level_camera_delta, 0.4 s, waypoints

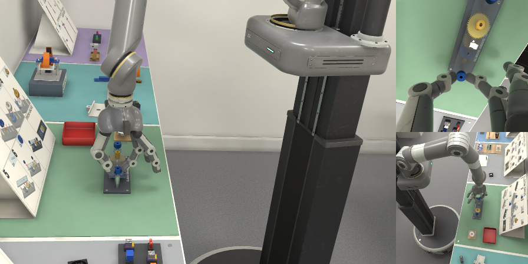R -144 668 1163, 0 100 0, 91 0 41, 16, tips 0 -22 176, 30 95 177, 0 17 178, -30 95 176. Camera 1502, 4 43 90, 100 -10 0

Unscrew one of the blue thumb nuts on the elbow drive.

R499499502500431500501t500499500i500500500m500501500r500501500
